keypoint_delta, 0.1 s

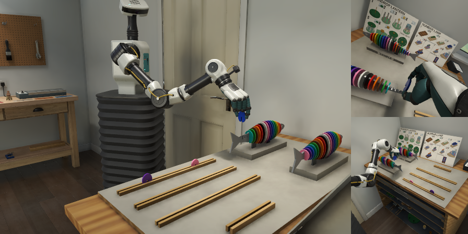R 273 239 1107, 19 98 10, 54 -2 -84, 22, tips 15 22 124, 15 71 125, 7 45 63, -10 43 56, -22 42 51. Base. Camera 439, 0 22 98, 100 1 0

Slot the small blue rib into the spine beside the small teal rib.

R525533515506499491493499519t500511498i501488498m500500500r500499500l500500500
